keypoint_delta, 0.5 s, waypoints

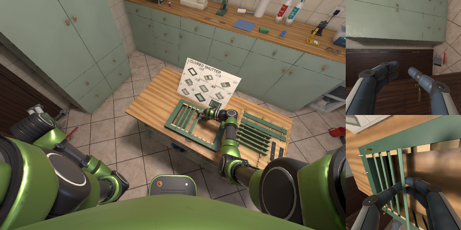R 198 867 477, -48 84 25, 74 54 -40, 0, tips 0 -8 144, 12 9 146, -12 9 146. L -582 509 302, -71 26 66, 16 96 -21, 20, tips 0 19 146, 12 -18 147, -12 -18 147. Base. Camera 931, 0 87 49, 100 0 0

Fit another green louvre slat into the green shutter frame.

R491511504504503498497498501t500526484i500476487m500476487 L500500500499496501501504499t500500500i500500500m500500500 B500500500
